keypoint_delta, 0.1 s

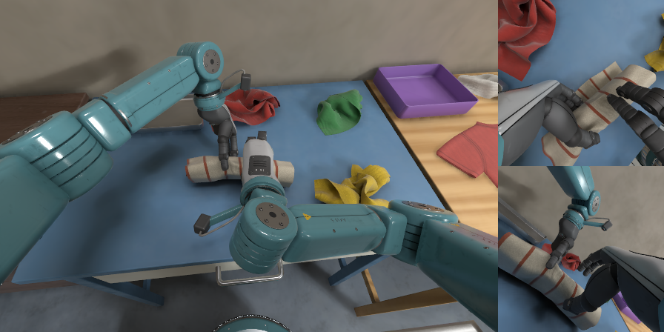R 13 395 284, 3 87 49, 6 -49 87, 62, tips 15 8 125, 21 85 125, 4 85 125. L -47 433 313, 8 55 -83, -14 -82 -55, 47, tips 17 -8 124, 21 -70 125, 4 -69 126. Base. Head -6 54. Camera 1261, 0 81 58, 100 0 0

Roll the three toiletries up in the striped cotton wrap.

R495511503499502498502497505t500500500i500500500m500500500 L500500500502512508498487492t499487500i500505499m500508498 B500500500
